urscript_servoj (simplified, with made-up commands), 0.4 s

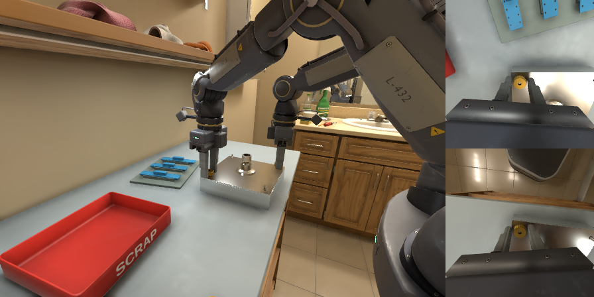R joints -69 64 -63 88 38 66 153, 455 26 60, 0 0 -100, -49 87 0, 34. L joints 2 41 7 76 -27 67 -154, 564 225 60, 0 0 -100, 20 -98 0, 33. Torso joints 461. Base. Camera 185 593 301, 63 -71 -31, -74 -68 3
right: servoj([-1.2061, 1.1099, -1.0993, 1.5399, 0.6714, 1.1549, 2.6685])
right: rq_move(177)
left: servoj([0.0425, 0.7215, 0.1281, 1.3218, -0.4766, 1.1607, -2.6812])
left: rq_move(177)
set_torso([0.461])
set_base([0.000, 0.000, 0.0000])

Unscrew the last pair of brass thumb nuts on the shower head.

right: servoj([-1.2059, 1.1124, -1.0978, 1.5381, 0.6721, 1.1549, 2.6705])
right: rq_move(224)
left: servoj([0.0428, 0.7222, 0.1286, 1.3207, -0.4761, 1.1612, -2.6815])
left: rq_move(224)
